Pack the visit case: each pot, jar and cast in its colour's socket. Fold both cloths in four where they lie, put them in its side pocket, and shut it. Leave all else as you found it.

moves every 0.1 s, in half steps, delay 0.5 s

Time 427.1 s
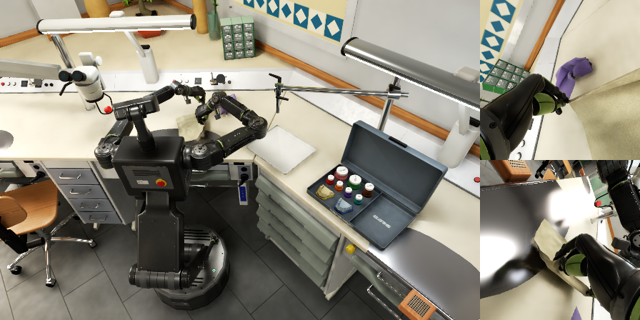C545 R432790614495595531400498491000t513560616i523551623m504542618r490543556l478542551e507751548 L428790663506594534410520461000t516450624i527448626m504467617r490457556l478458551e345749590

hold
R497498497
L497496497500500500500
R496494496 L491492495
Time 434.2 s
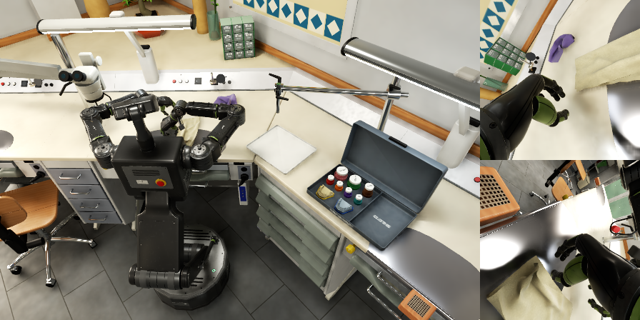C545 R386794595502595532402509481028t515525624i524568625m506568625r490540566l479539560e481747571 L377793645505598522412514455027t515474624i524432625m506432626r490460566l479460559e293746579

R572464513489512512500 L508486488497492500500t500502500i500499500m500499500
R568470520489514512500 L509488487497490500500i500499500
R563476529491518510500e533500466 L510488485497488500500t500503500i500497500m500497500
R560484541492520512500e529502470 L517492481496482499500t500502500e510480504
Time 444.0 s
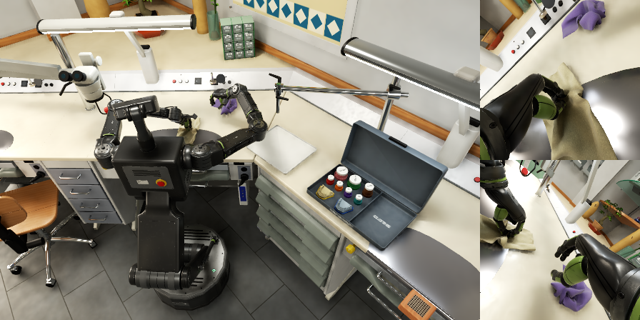C545 R448778638471594519421465551028t515525624i524568625m506568625r490540566l479539560e506754549 L405806617501600501489502401000t518453621i524440625m505447622r490457556l478459551e326743590

hold
Lt502474485i498520492m499510495
hold
L499498499m498510494
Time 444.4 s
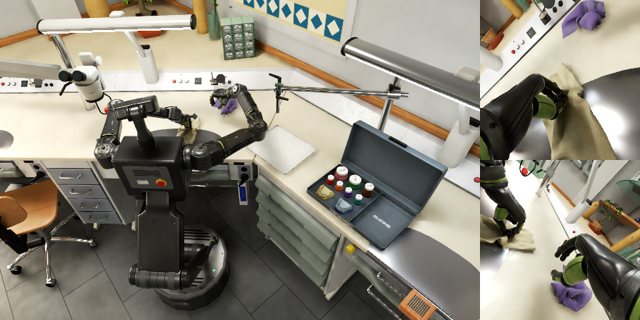C545 R448778638471594519421465551028t515525624i524568625m506568625r490540566l479539560e506754549 L405806617501600502488502401000t517453621i523440625m505449622r490457556l478459551e326743590

L499494499t500473485m497511494
L499486499
L497480497
L497478497
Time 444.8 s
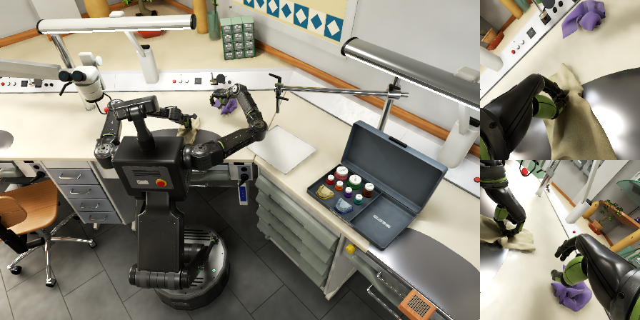C545 R448778638471594519421465551028t515525624i524568625m506568625r490540566l479539560e506754549 L405805617501600502489502401000t520453621i526441626m508448623r490457556l478459551e326743590

L497478497
L499476499
L499476499
L499478499
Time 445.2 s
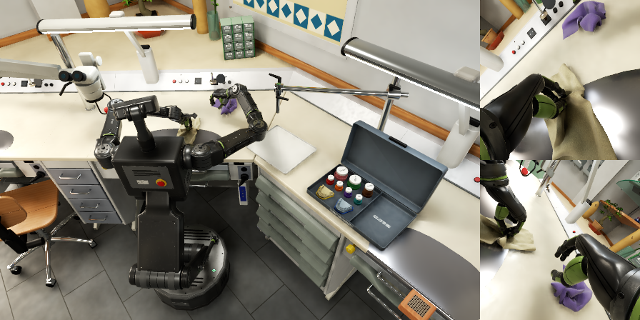C545 R448778639471594519421465551028t515525624i524568625m506568625r490540566l479539560e506754549 L405803617501600501489501401000t520452622i527441626m505453621r490457556l478459551e326742590

L497480497
L499484499
L499488499
hold
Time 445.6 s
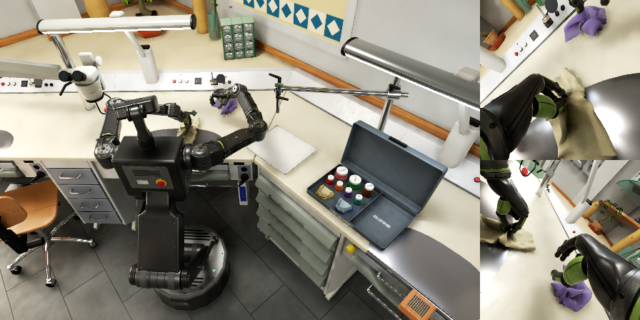C545 R448778638471594519421465551028t515525624i524568625m506568625r490540566l479539560e506754549 L405799617501600501489502401000t520452622i527441626m505454620r490457556l478459551e325739589

hold
hold
L497508497
L497516497
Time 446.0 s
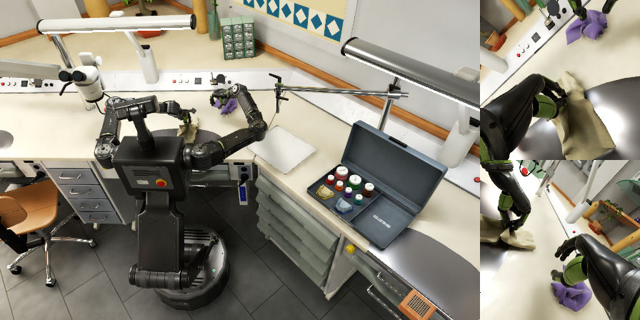C545 R448778638471594519421465551028t515525624i524568625m506568625r490540566l479539560e506754549 L405796617500600501489501401000t520452622i527441626m505454620r490457556l478459551e325738589

L499520499
L499520499
L499522499e504506501
L499522499
L499518499
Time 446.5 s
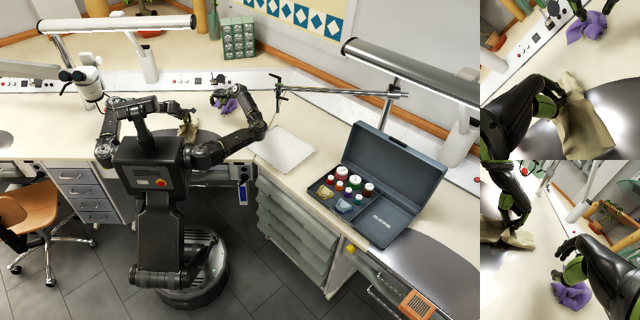C545 R448778638471594519421465551028t515525624i524568625m506568625r490540566l479539560e506754549 L405797617500600501489501401000t520452622i527441626m505454620r490457556l478459551e325739589

L497518497
L497512497t498482490i494516494m501501499r500501502l500500501
Lt496498499i496508498m501494503r500501504l500501503
Lt495510502i497503499m501490504r500504507l501502507
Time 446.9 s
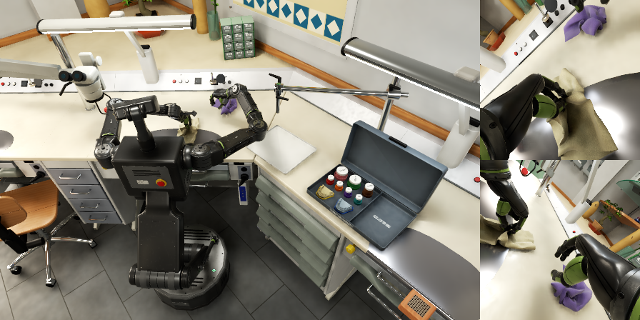C545 R448778639471594519421465551028t515525624i524568625m506568625r490540566l479539560e506754549 L405802617500600501488501401000t520452622i527441626m505454620r490457556l478459551e326741590

Lt494512503i498502499m501489505r500502507
Lt494513503i498502499m501489505r500501505
Lt497510501i499497500m501491502r500500502l500500502
Li500497500r500500502
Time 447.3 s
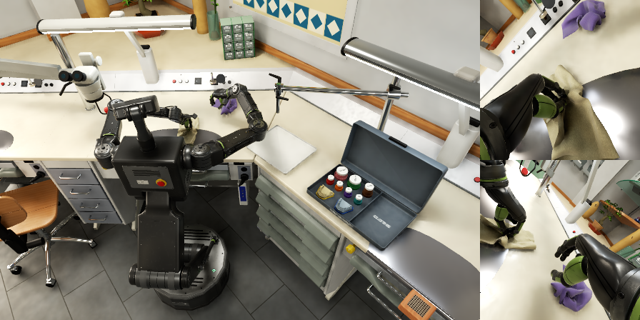C545 R448778638471594519421465551028t515525624i524568625m506568625r490540566l479539560e506754549 L405805617501600501488502401000t520453622i526441626m505453621r490457557l478459552e326743590

Lt500505500
Lt500502500
Lt501503500i500497500m500495500
hold
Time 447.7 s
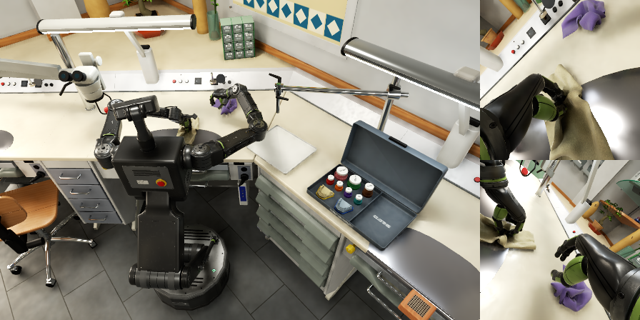C545 R448778638471594519421465551028t515525624i524568625m506568625r490540566l479539560e506754549 L405805617501600501488501401006t515464624i523443625m506442625r490460565l479461558e326743590

Lt501506500i500494500m500493500
Lt500504500
Lt500505500i500494500m500493500
Lt500504500
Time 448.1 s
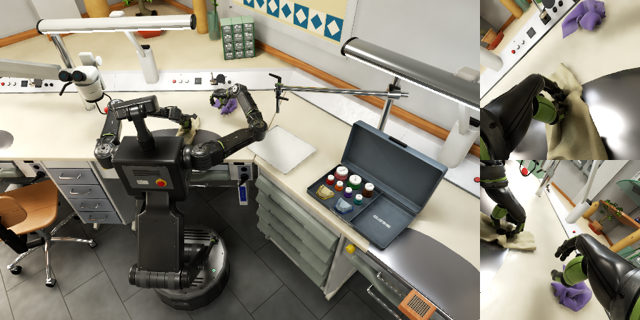C545 R448778638471594519421465551028t515525624i524568625m506568625r490540566l479539560e506754549 L405805617500600501489501401015t514469624i524440625m507438625r490460566l478461559e326743590

Lt500506500i500495500m499493500
Lt500503500m500499500
Lt500505500i500495500m500498500
Lt500504500
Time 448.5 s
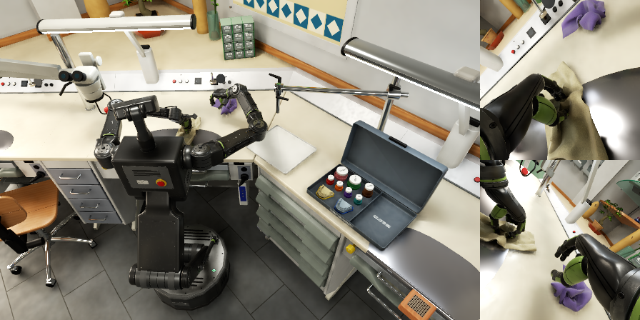C545 R448778638471594519421465551028t515525624i524568625m506568625r490540566l479539560e506754549 L405805617500600501489501401027t515474624i524434625m507431625r490460566l478461559e326743590

Lt501504500m500499500
hold
Lt500503500i500496500m500497500
hold
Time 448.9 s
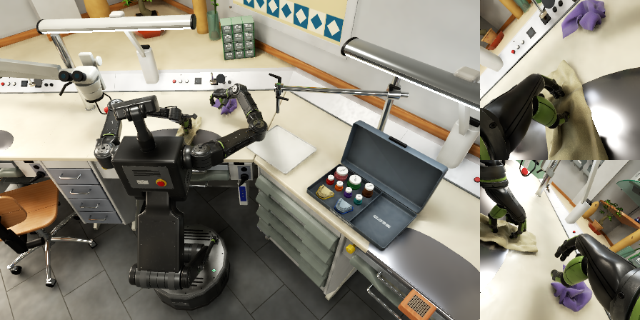C545 R448778638471594519421465551028t515525624i524568625m506568625r490540566l479539560e506754549 L405805617501600501489501401037t515479624i524428625m506425625r490460566l478461559e326743590

hold
hold
Lt500503500i500497500m500497500
hold
hold
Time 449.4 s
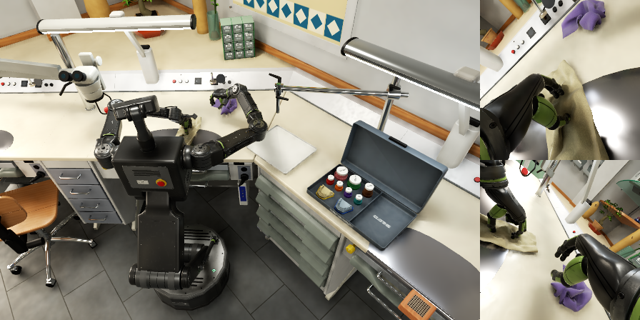C545 R448778638471594519421465551028t515525624i524568625m506568625r490540566l479539560e506754549 L405805617501600501489501401046t515484624i524423625m506423625r490460566l478461559e326743590

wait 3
L499496499t500502500i500499500m500499500
L501488499
L504478498t500502500i500498500m500498500
L504474498
L507476498t500503500i500497500m500497500
L513482498
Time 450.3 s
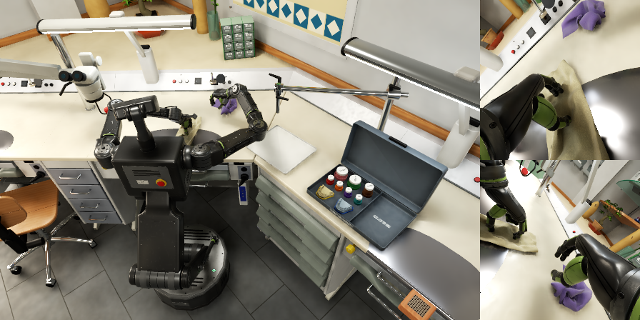C545 R448778638471594519421465551028t515525624i524568625m506568625r490540566l479539560e506754549 L405805617501600501489501401053t515487624i524419625m506419625r490460566l478461559e326743590

L520488496t500504500i500497500m500497500
L524490497
L521490497
L513494498
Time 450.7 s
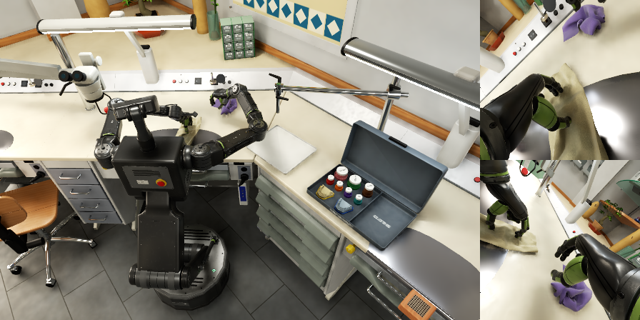C545 R448778638471594519421465551028t515525624i524568625m506568625r490540566l479539560e506754549 L407801617500600501489501401058t515489624i524417625m507417625r490460566l478461559e327741590

hold
hold
L497498497
hold
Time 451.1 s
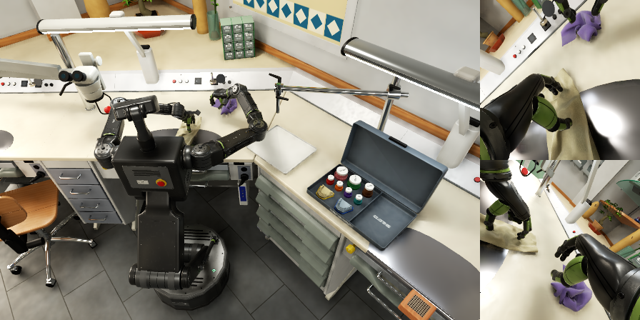C545 R448778638471594519421465551028t515525624i524568625m506568625r490540566l479539560e506754549 L412799617500600501488501401064t515493624i524414625m507414625r490460566l478461559e332740590

L501506499500504500500
L504516498500506500500
L504520498499508501500
L504518498499508501500
L501512499
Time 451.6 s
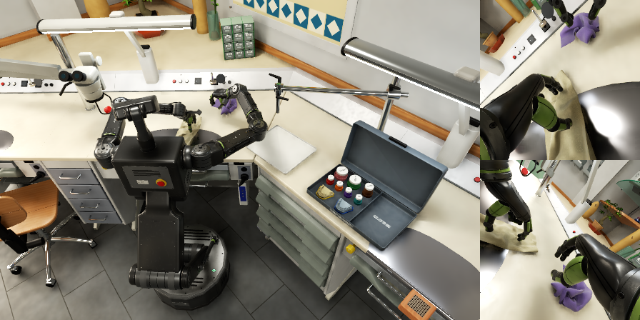C545 R448778638471594519421465551028t515525624i524568625m506568625r490540566l479539560e506754549 L412799617500600501489502401064t515493624i524414625m507414625r490460566l478461559e332740590

L500508497e503498500
L499504499
L499502499
L499504499
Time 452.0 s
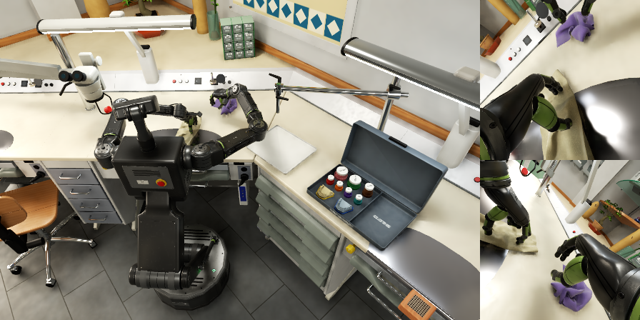C545 R448778639471594519421465551028t515525624i524568625m506568625r490540566l479539560e506754549 L414803617500600501483500401064t515493624i524414625m507414625r490460566l478461559e333742590

L499506499
hold
hold
Lt500497500i500501500
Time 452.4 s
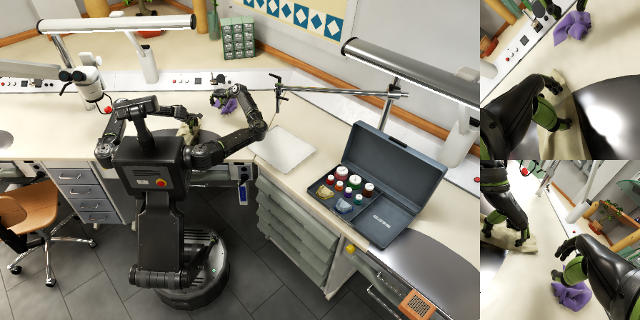C545 R448778638471594519421465551028t515525624i524568625m506568625r490540566l479539560e506754549 L414805617500600501483500401064t515493624i524414625m507414625r490460566l478461559e333742590

Lt500498500m500501500
Lt500498500
Lt501490500i500505500m500505500r500500499
Lt501481499i499510500m500509499r500500497l500500497
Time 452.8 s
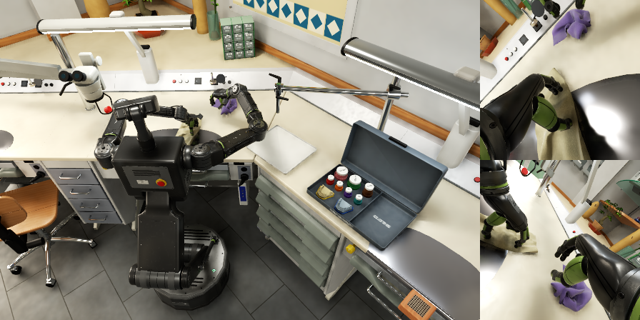C545 R448778638471594519421465551028t515525624i524568625m506568625r490540566l479539560e506754549 L414806617500600500483500401062t515492624i524414625m507414625r490460566l478461559e333743590

Lt501477497i499512499m500511498l501500497
Lt501486498i500509499m500508499r500500497
Lt500495500i500506500m500506500r500500497l501499498
L497498497t500501501l500500498
Lt499505501i500499501m500500501r500500499l500500499
Lt499511501i501495500m500495501r500500502l500500502
Lt499514501i501492500m500493501r500500504l500500503
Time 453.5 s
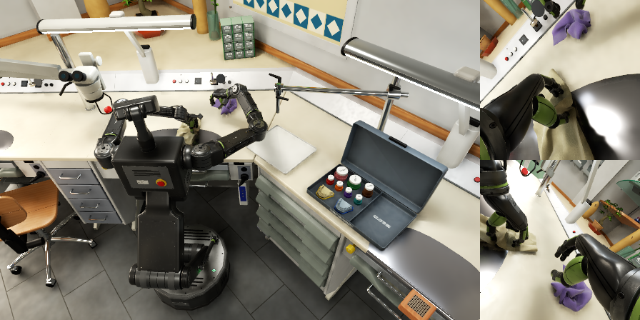C545 R448778638471594519421465551028t515525624i524568625m506568625r490540566l479539560e506754549 L414806617500600500483500401032t516471622i523426625m507424624r490460563l479461557e333743590

Lr500499503l500500503
Lt500507500r500500502
Lt500504500r500500502l500500501
Ll500500501
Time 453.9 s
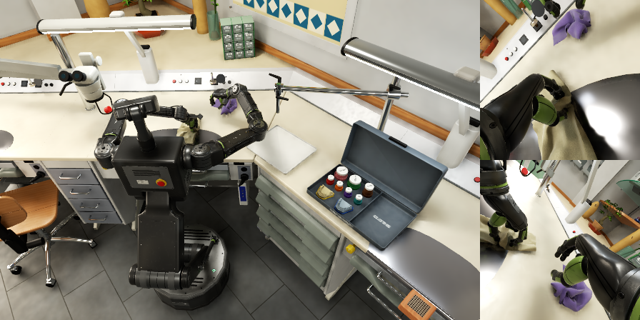C545 R448778638471594519421465551028t515525624i524568625m506568625r490540566l479539560e506754549 L414806617500600501483500401030t516472623i523428625m507428625r490460561l479460555e333743590

Lt500499500l500501501
Lt501493500i499503500m500503499r500500499
Lt501486499i499506500m500506499r500500497l501500498
Lt501482497i499508499m500508498
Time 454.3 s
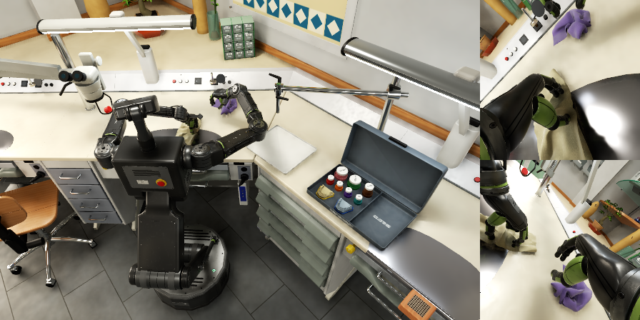C545 R448778638471594519421465551028t515525624i524568625m506568625r490540566l479539560e506754549 L414806617500600500483500401049t515485624i524421625m507421625r490460565l479460558e333743590

Lt501485497i500508499m500508499r500500497l501499497
Lt500493499r500500497l501500498
Lt500500501i500502500l500500498
Lt499504502i500499501m500499501r499500500l501500500
Lt499509502i500497501m500496501r500500502l500500502
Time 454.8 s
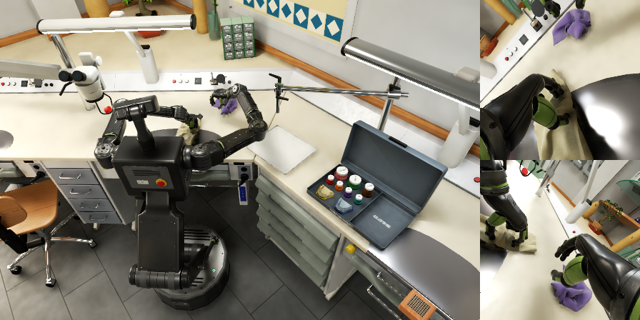C545 R448778638471594519421465551028t515525624i524568625m506568625r490540566l479539560e506754549 L414806617500600500483500401036t515476623i523425625m507426624r490460564l479461558e333743590

Lt499511502i501496501m500495502r500499504
Lt500509501i501496501
Lt500506501r500500502l500500502
Lt500504500m500499500
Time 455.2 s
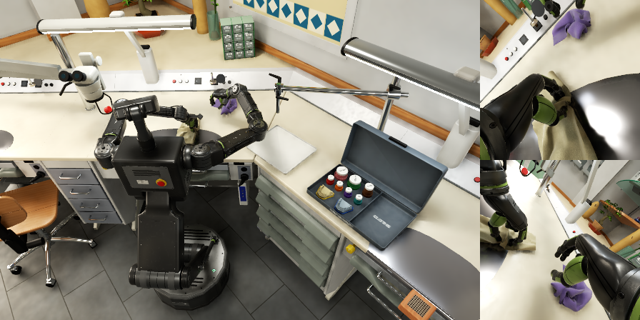C545 R448778638471594519421465551028t515525624i524568625m506568625r490540566l479539560e506754549 L414806617500600500483500401021t516467622i523432624m507432624r490460561l479460555e333743590

Li500499500r500500501
Lt501500500i500502500m500502500
Lm500501500
Lt501492499i499504499m500503499r500500499
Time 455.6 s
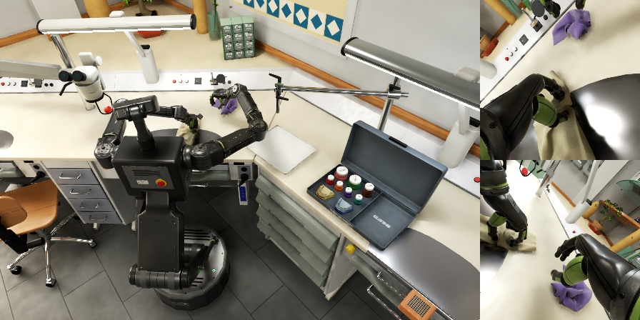C545 R448778638471594519421465551028t515525624i524568625m506568625r490540566l479539560e506754549 L414805617500600501483500401036t515478624i524427626m507427626r490459565l479460558e333743590

Lt501486497i499507498m500506498r500500497l500500497
Lt501483496i499508498m499508497
Lt501484496i499509499m499508498r500500497
Lt501487497i499507499m500507499r500500497l501499498
Li500506499m500505499l501499498
Lt500498500m500503500r500500497l501499498
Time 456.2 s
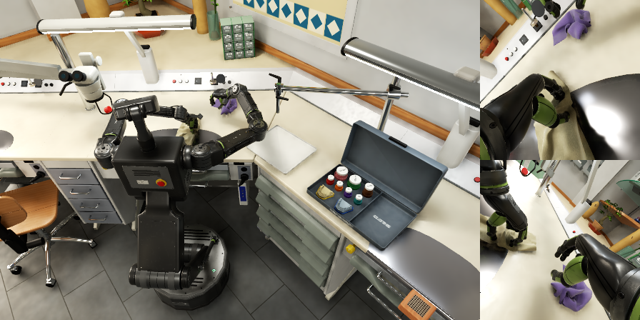C545 R448778638471594519421465551028t515525624i524568625m506568625r490540566l479539560e506754549 L414806617500600500483500401027t516473623i523431625m507430624r490460565l479460558e333743590

Lt499503502i500502501m500501501l500500498
Lt499504502i500501501r500500497l500500498
Lt499504502l500500498
Lm500501501r499499498
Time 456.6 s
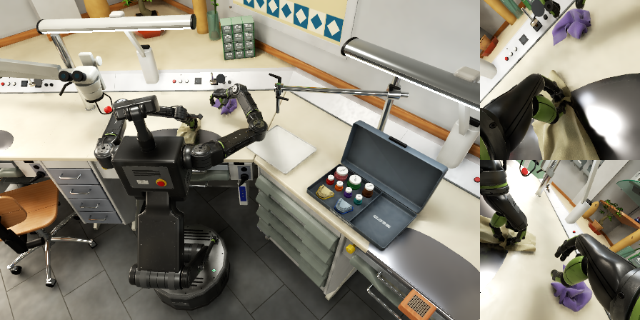C545 R448778638471594519421465551028t515525624i524568625m506568625r490540566l479539560e506754549 L414806617500600500483500401001t517456619i522441623m506440622r490460561l479460555e333743590

Lt500503501m500500501l500499500
Lt500501500m500501500r500498501l500500501
Lt500495499i500503499m500503499r500499501
Lt501489497i500506499m500506498r500499500
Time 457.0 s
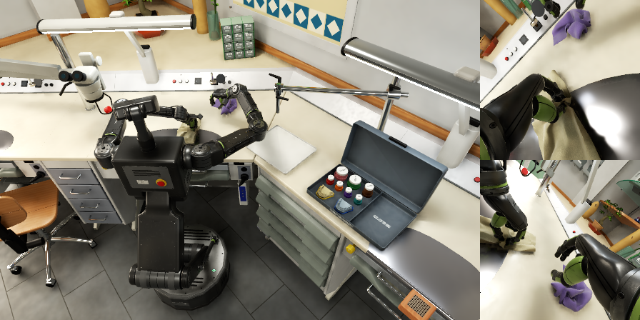C545 R448778638471594519421465551028t515525624i524568625m506568625r490540566l479539560e506754549 L414806617500600501483500401004t516460622i523442624m506441623r491460558l479459552e333743590

Lt502481492i499510497m500509496
Lt503476489i498513495m499512495r500499499l500499499
Lt503475487i497514494m499512494r500499498
Lt503474487i497515494m499512494l500499499
Lt503473485i497516493m499513493l500500499
Lt504472485i497517493
